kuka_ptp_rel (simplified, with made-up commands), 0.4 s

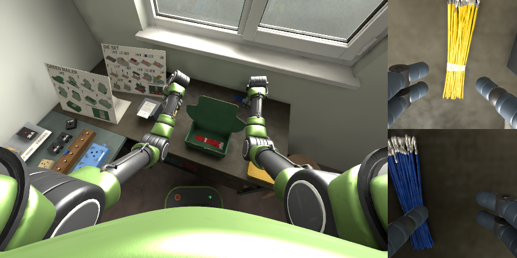R joints 10 29 72 -14 -65 -158, 689 -353 811, -2 1 -100, -86 51 2, 50, tips 0 -35 146, 12 33 147, -12 33 147. L joints -16 31 73 -39 -99 -103, 648 128 837, -3 -2 -100, 35 94 -3, 49, tips 0 34 145, 12 -32 146, -12 -33 146. Torso joints 577. Base. Head 0 62. Camera 100 -1 1564, 47 0 -88, 0 -100 0

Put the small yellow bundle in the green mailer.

R: PTP_REL {A1 0.22, A2 2.27, A3 -3.76, A4 -0.03, A5 1.50, A6 0.17}
R: GRIP(50.7)
L: PTP_REL {A1 0.04, A2 -0.44, A3 -0.23, A4 0.01, A5 0.72, A6 0.52}
SET_torso({t1 -1.1})
